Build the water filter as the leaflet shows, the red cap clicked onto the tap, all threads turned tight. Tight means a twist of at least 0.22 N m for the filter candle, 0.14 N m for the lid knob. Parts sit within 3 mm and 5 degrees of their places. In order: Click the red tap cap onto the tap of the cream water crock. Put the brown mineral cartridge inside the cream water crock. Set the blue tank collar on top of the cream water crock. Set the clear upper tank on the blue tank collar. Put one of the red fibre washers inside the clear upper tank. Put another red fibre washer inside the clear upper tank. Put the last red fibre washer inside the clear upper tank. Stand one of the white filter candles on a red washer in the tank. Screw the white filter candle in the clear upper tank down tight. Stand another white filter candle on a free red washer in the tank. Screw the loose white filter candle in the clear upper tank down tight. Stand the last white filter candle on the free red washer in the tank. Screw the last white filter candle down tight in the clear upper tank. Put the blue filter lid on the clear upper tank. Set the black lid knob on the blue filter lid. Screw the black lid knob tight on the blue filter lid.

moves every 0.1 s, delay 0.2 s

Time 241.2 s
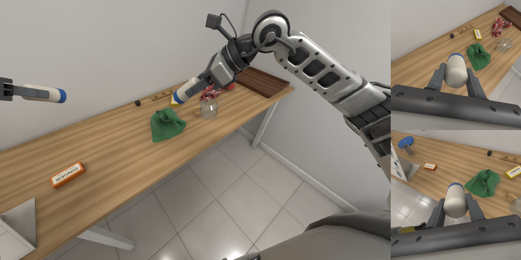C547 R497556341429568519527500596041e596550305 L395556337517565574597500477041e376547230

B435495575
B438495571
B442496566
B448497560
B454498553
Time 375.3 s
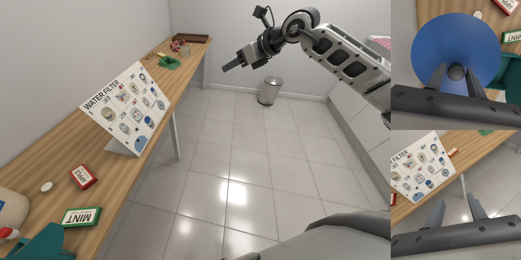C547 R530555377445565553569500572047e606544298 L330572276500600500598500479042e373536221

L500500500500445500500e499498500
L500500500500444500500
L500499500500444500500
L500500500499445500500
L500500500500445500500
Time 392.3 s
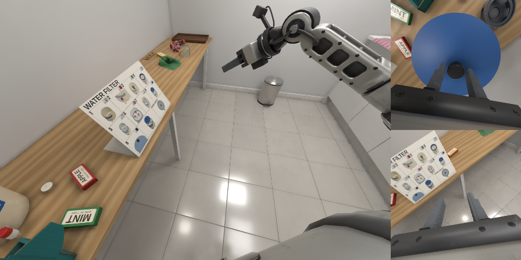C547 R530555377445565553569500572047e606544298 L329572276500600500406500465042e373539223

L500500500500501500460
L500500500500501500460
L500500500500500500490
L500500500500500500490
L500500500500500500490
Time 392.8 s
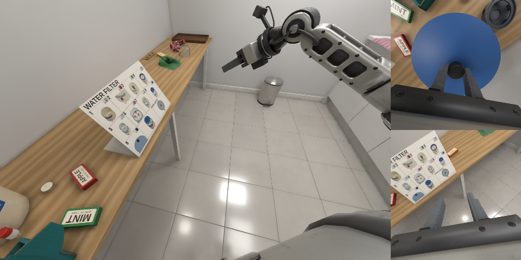C547 R530555377445565553569500572047e606544298 L330572276500600500407500464032e373539223

L500501500
L500503500500504500500
L500503500500523500500
L500503500500544500500
L500503500500554500500
L500503500499555500500
L500503500499555500500
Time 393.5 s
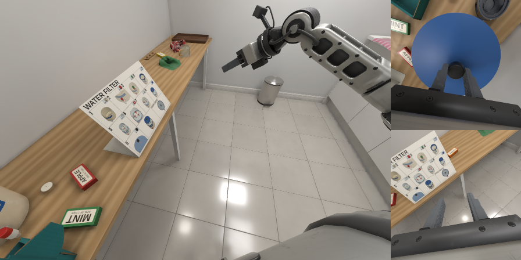C547 R530555377445565553569500572047e606544298 L329572276500600501400500497032e373539223

L500503500500556500500
L500503500500556500500
L500503500500556500500
L500503500500556500500
L500503500500556500500
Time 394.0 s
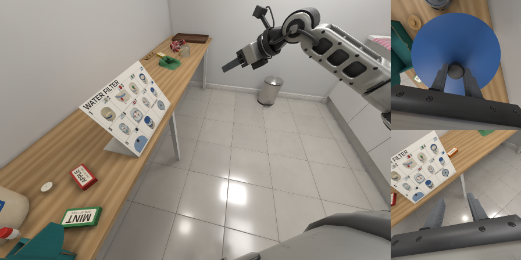C547 R530555377445565553569500572047e606544298 L329572276500600500438500578032e373538222

L500503500500556500500
L500503500500556500500
L500503500500556500500
L500503500500556500500
L500503500500556500500
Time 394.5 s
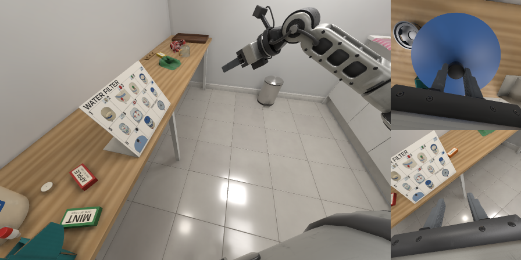C547 R530555377445565553569500572047e606544298 L330572276500600500545500589032e372537222

L500503501500556500500
L500503501500556500500
L500503501500556500500
L500503501500556500500
L500503500500556500500
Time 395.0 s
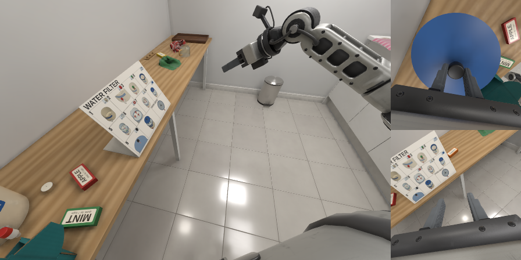C547 R530555377445565553569500572047e606544298 L329572276500600500600500506032e372536221

L500503501500556500500
L500503501500556500500
L500503501500556500500
L500503501500556500500
L500503500500556500500
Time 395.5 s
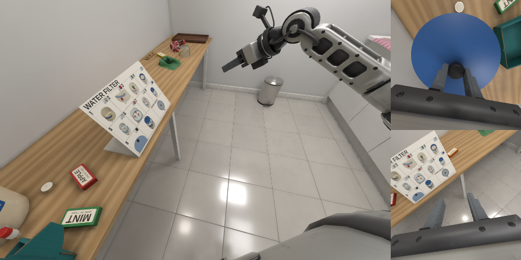C547 R530555377445565553569500572047e606544298 L329572276500600500556500417032e372535221

L500503500500556500500
L500503500500556500500
L500503500500552500500
L500503500500533500500
hold
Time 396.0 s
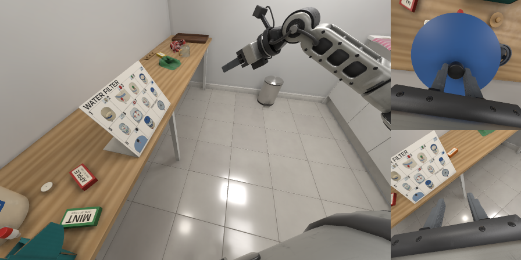C547 R530555377445565553569500572047e606544298 L329572276500600500456500410032e372535221

L500503500500503500500
hold
hold
L500503500499500500510
hold
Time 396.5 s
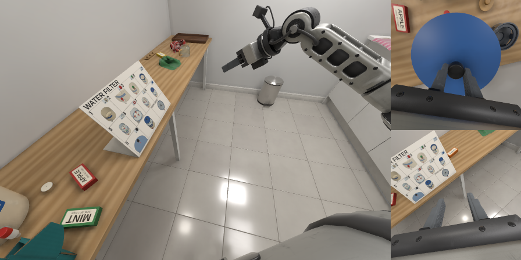C547 R530555377445565553569500572047e606544298 L329572276500600500432500427032e372535221

hold
hold
L500500500501496500500
L500500500501477500500
L500500500500456500500
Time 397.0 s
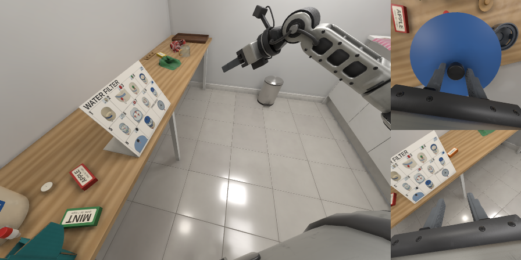C547 R530555377445565553569500572047e606544298 L330573276500600500432499427042e372535221

L500499500500447500500
L500500500500445500500
L500500500500445500500
L500500500500445500500
L500499500500445500500
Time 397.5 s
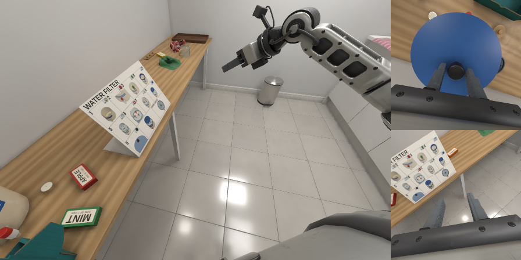C547 R530555377445565553569500572047e606544298 L329572276500600500501500400042e372535221

L500500500500445500500
L500500500500445500500
L500500500500445500500
L500500500500445500500
L500500500500445500500
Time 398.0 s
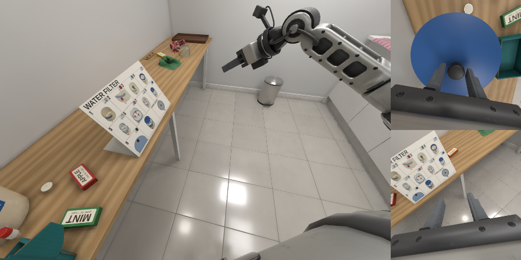C547 R530555377445565553569500572047e606544298 L329572276500600500587500450042e373536221

L500499500500445500500
L500499500500444500500
L500500500500444500500
L500500500500445500500
L500500500500445500500
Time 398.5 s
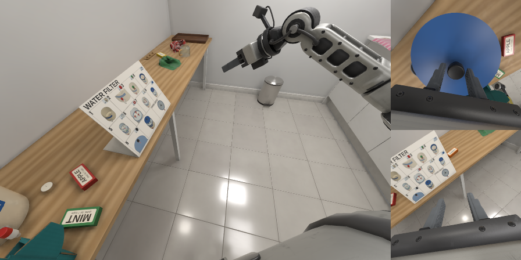C547 R530555377445565553569500572047e606544298 L329572276500600500587500550042e373537222

L500500500500445500500
L500500500500445500500
L500499500499445500500
L500499500499445500500
L501500501500445500500
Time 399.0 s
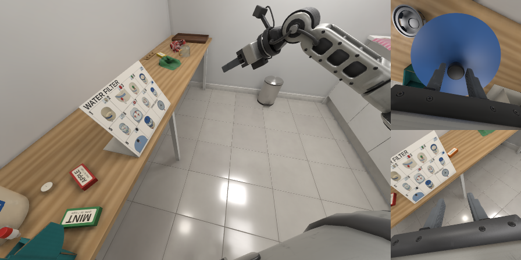C547 R530555377445565553569500572047e606544298 L329572276500600500500500600042e373537222

L501500500500445500500
L500500500500445500500
L500500500500445500500
L500500500500445500500e499498500
L500500500500445500500
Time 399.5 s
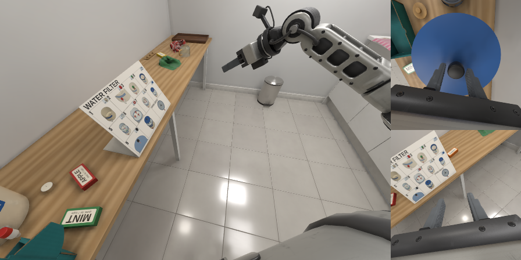C547 R530555377445565553569500572047e606544298 L330572276500600500414500551042e373538223

L499499500500448500500
L500500500500468500500
L500500500500489500500
hold
hold
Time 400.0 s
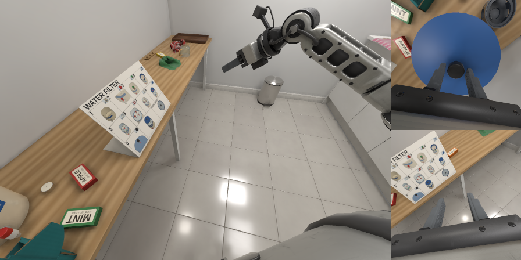C547 R530555377445565553569500572047e606544298 L330572276500600500406500465042e373539223

L500500500500500500460
L500500500500500500460
L500500500500500500468
hold
hold
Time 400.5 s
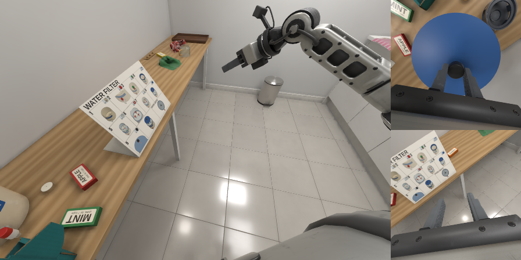C547 R530555377445565553569500572047e606544298 L329572276500600500407500463032e373539223

L500502500
L500503500500504500500
L500503500499523500500
L500503500499543500500
L500503500500552500500
L500503500500554500500
L500503500500554500500
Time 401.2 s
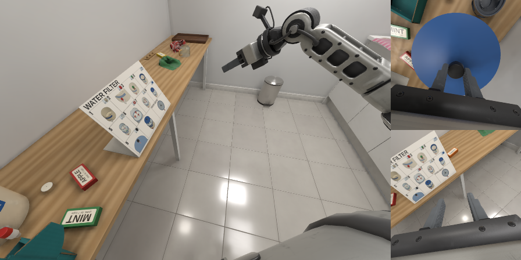C547 R530555377445565553569500572047e606544298 L329572276500600500400500505032e373538223

L500503500500554500500
L500503500500555500500
L500503500500555500500
L500503500500554500500
L500503500500554500500
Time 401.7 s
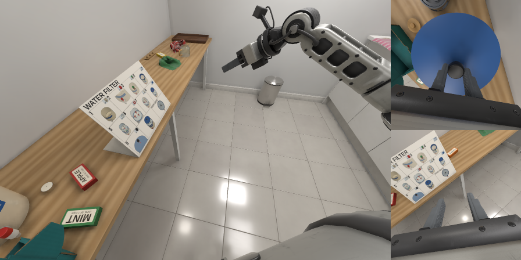C547 R530555377445565553569500572047e606544298 L329572276500600500451500587032e373537222

L500503500500555500500
L500503500500555500500
L500503500500554500500
L500503500500554500500
L500503501500555500500
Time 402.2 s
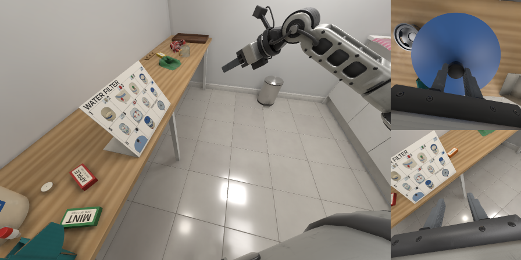C547 R530555377445565553569500572047e606544298 L329572276500600500548500588032e372536222

L500503501500555500500
L500503501500555500500
L500503501500555500500
L500503501500554500500
L500503501500554500500
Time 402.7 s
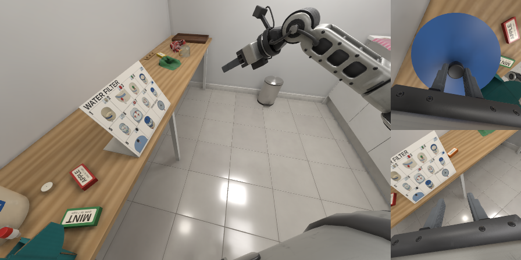C547 R530555377445565553569500572047e606544298 L329572276500600500600500505032e372536221

L500503501500555500500
L500504501500551500500
L500506501500532500500
L500509501500514500500
L500509501500516500500
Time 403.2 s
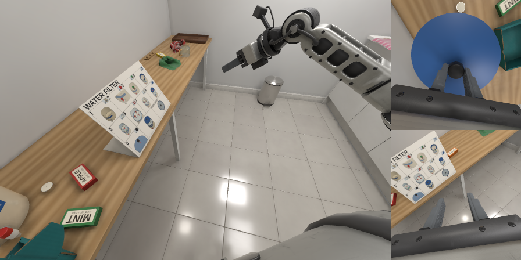C547 R530555377445565553569500572047e606544298 L329572276500600500567500426032e372535221

L500509501499525500500
L500509501499530499500
L500509501499530499500
L500509500499520499500
hold
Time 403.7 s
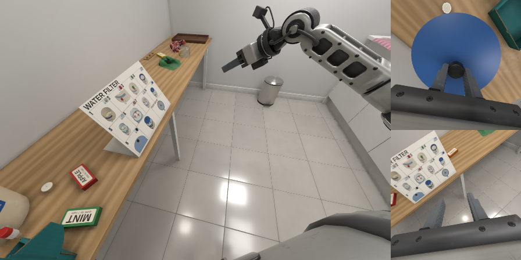C547 R530555377445565553569500572047e606544298 L329572276499600501529501404032e372535221

L500508500
hold
L500507500
L500504500500501500500
L500500500500500500510
L500499500
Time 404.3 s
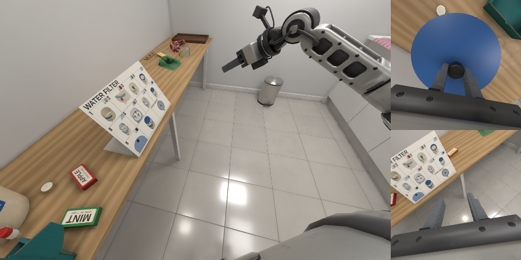C547 R530555377445565553569500572047e606544298 L329572276500600500518500402032e372535221

hold
hold
hold
hold
L500486501501500500500
L500473501504499501500
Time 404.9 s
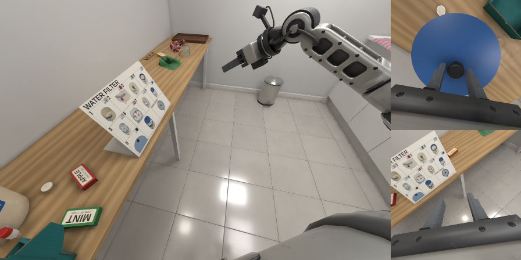C547 R530555377445565553569500572047e606544298 L330572276500600500518500402042e372535221

L500472503510497502500
L500477504515495502500
L506480507517493500500
L514482511516491498500
L526487516513489494500
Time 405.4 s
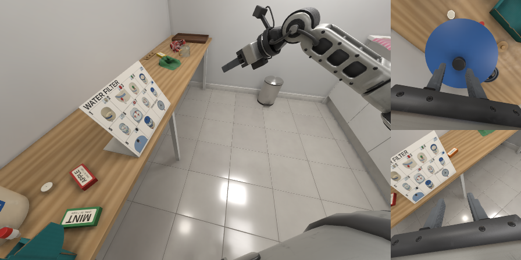C547 R530555377445565553569500572047e606544298 L330561277497599514522514404042e372532216

L537492520510488490500
L543496522507488488500
L546498522505488487500
L547499523505488486500
L546499523505488486500
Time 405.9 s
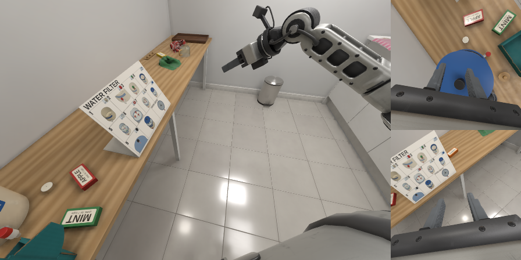C547 R530555377445565553569500572047e606544298 L343554285502594535541531414042e373531207

L546498523506488485500
L546498523506488485500
L546497523505487486500
L546497524505487486500
L545497524506488486500
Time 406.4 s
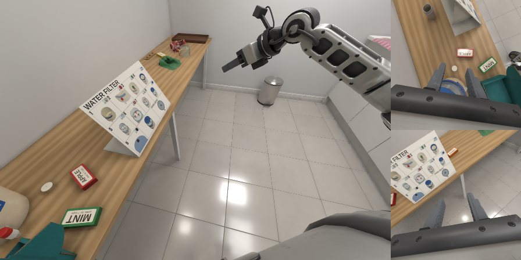C547 R530555377445565553569500572047e606544298 L371553299518586547569523431042e373532207

L545498523505488486500
L545498523505488486500
L543499522505488486500e499504510
L530505516505489489500
L517510510505491493500
